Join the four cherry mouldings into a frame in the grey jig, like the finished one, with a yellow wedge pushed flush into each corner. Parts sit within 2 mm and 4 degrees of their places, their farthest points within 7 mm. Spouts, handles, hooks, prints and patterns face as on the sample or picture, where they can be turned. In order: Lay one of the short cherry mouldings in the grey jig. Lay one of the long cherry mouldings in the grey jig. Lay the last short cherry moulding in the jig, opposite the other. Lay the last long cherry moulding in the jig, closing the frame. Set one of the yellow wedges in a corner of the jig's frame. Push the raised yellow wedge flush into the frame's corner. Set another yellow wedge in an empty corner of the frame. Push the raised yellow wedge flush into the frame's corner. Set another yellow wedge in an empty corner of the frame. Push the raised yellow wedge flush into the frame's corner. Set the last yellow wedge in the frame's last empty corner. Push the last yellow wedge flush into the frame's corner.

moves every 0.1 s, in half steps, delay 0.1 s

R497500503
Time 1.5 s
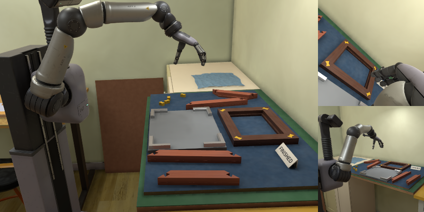C522 R522563498500600500598500478081t513490603i518589604m503590605r489590602e428522476

R498494504
R498480504e506486492
R498462504e506468495
R497446503e506454495
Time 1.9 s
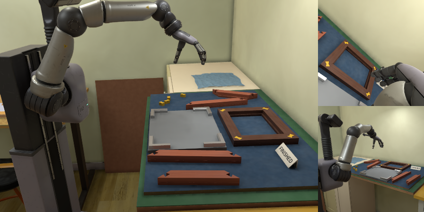C522 R522561498500600500598500478081t513490603i518589604m503590605r489590602e428522476

R497440503e506450495
R497442503e506450492
R498454501e506450492
R500472503e506462492
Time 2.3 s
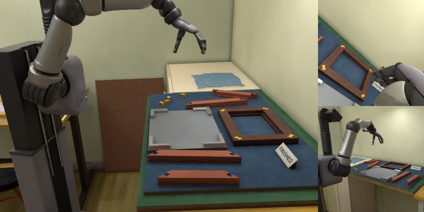C522 R522551498500600500598500478081t513490603i518589604m503590605r489590602e428513476

hold
hold
hold
hold
R497498503
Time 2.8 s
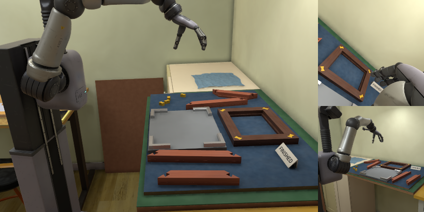C522 R522549498500600500598500478081t513490603i518589604m503590605r489590602e428508476

R498502494500498503500
R502506477501496504500
R508514457502490509500e517510470
R512520434505486512500e522514461
R515528413506480516500e527518451
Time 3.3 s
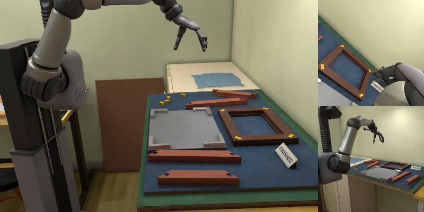C522 R523550495497600501598503481081t513490603i518589604m503590605r489590602e429509474

R516536392509476516500e530524440
R517546372510472515500e534530432
R514554356512468511500e533538425
R511562346511466507500e533542419
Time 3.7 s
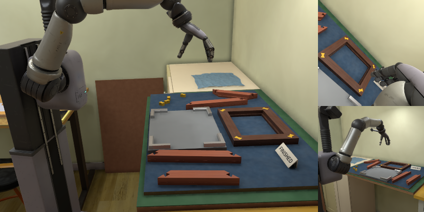C522 R525555478488599504599512494081t513490603i518589604m503590605r489590602e432511466

R506570337508464501500e531548416
R500576331506466495500e529554417
R493582332505468490500e525558418
R486582336501470486500e522560424
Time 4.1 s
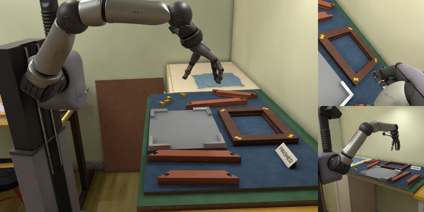C522 R527567451484598508598514514081t513490603i518589604m503590605r489590602e436518453

R480578344497472484500e515560429
R473574357493476482500e512556437
R472566374490480482500e509552445
R471556396490484485500e508548454
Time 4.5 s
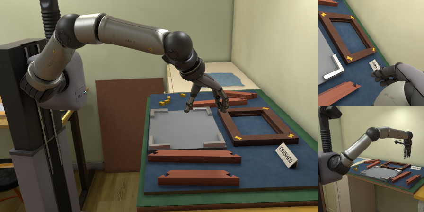C522 R525580423491599506595506530081t513490603i518589604m503590605r489590602e438526441

R475542419491488487500e509540464
R480530446492492491500
R487518472
R492506491
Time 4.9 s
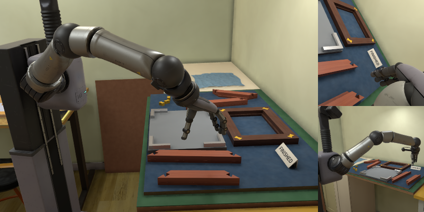C522 R521588407499600501593500537081t513490603i518589604m503590605r489590602e438530435

hold
hold
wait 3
R495498507
R494498508
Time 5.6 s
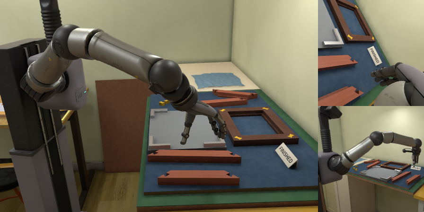C522 R520589406500600500593500538081t513490603i518589604m503590605r489590602e438531435

R494498508
hold
hold
hold
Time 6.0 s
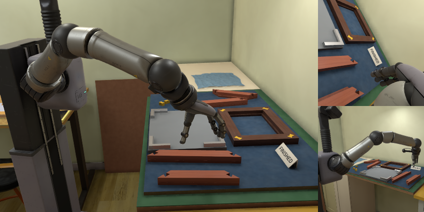C522 R520589406500600500593500538081t513490603i518589604m503590605r489590602e437530435

B501502503
B503506512
B506511524
B509517537
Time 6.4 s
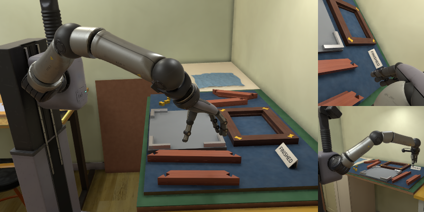C522 R523589410500600500592500540081t513490603i518589604m503590605r489590602e439530436

B512522548
B515527557
B516531565
B517535571
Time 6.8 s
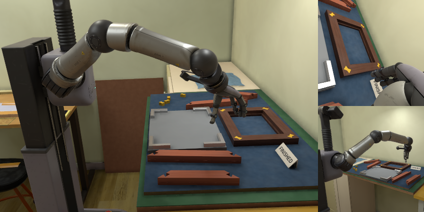C522 R542589435500600500586500551081t513490603i518589604m503590605r489590602e456530452

B518537575
B518538578
B518537579
B517536578
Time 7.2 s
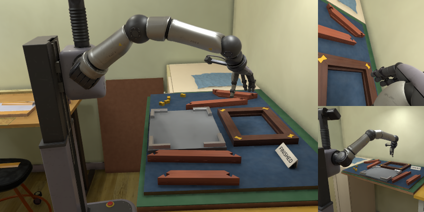C522 R568589493500600500571500571081t513490603i518589604m503590605r489590602e478530483

B517533574
B516531567
B515529558
B513525549
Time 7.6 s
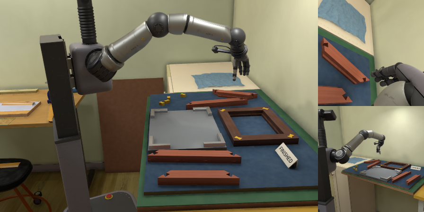C522 R579590544499600500554500584081t513490603i518589604m503590605r489590602e494531517

B511520540
B509513529
B505507517
hold
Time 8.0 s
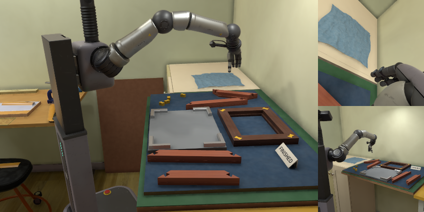C522 R580589573500600500544501590081t513490603i518589604m503590605r489590602e499530538

hold
hold
hold
hold
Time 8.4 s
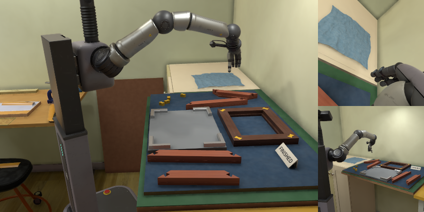C522 R580589573500600500544500590081t513490603i518589604m503590605r489590602e499531539

hold
hold
hold
R498502494t500506501i500494501m500493500r500493500
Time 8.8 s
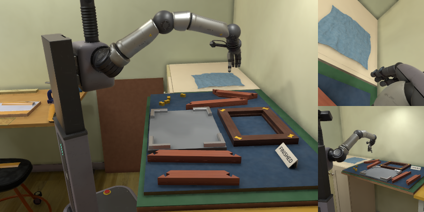C522 R580589573500600500544500590081t513490603i518589604m503590605r489590602e499531540

R502506487500498500500t500512501i500488501m500488500r500488500
R507520478t500512501i500487501m500488500r500488500
R511532472t500512500i500489500m500488500r500488500
R507546478500498500500t500505500i500499500m500496500r500494500
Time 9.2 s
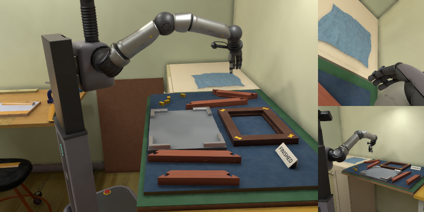C522 R581591571500600500543500590063t513501605i518576606m503578605r490578602e500532539

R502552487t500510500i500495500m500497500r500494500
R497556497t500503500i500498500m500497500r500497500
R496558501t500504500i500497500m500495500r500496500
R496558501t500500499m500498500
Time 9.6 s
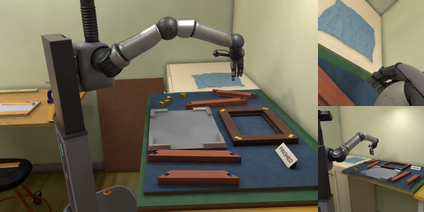C522 R582600568499600500542500591050t513509605i518572606m503572605r490571602e503536537

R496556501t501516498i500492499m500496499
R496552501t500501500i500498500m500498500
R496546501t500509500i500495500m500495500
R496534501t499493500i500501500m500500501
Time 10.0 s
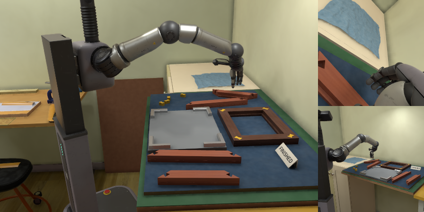C522 R582610568499600500542500591039t513516604i518568605m503568605r490569602e505540537

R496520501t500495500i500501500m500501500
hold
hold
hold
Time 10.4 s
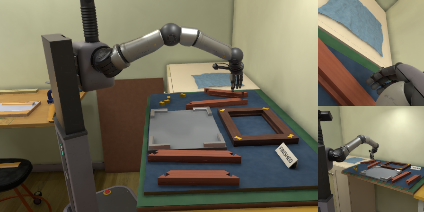C522 R582613568500600500543500590045t513511604i518568605m503569605r490569602e505542536

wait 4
R497498500
hold
hold
hold
R490496503
R484496506
R469494516
R455496525
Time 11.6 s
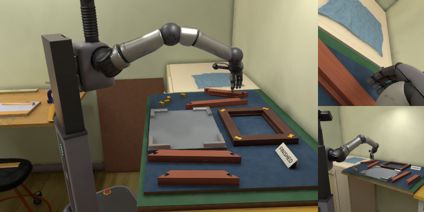C522 R582613569500600500543500590045t513511604i518568605m503569605r490569602e505542536

R448498529
R451498526
R463500518
R478504511
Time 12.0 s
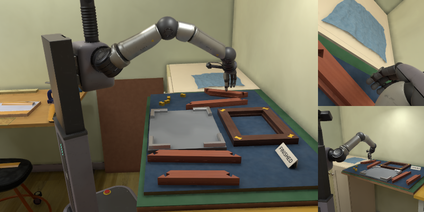C522 R575613573500600500543500590045t513511604i518568605m503569605r490569602e502535535

hold
hold
hold
hold
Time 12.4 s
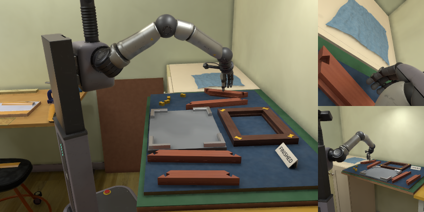C522 R573614574500600500543500590045t513511604i518568605m503569605r490569602e501534535

R496502501
R497508500502498499500
R497518500502496499500
R497526500
R497526500499496498500
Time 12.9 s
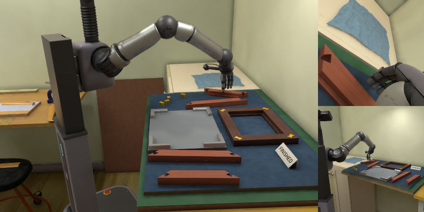C522 R573615574500600501542500591045t513511604i518568605m503569605r490569602e502535535

R496520501
hold
R496504501
hold
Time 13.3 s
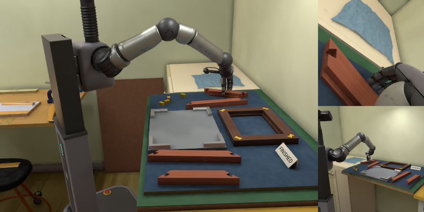C522 R573619574500600500540500592045t513511604i518568605m503569605r490569602e503537535

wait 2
Rt501513500i500493500m500492500
hold
Rt501511500i500494500
Rt501509500i500496500m500497500
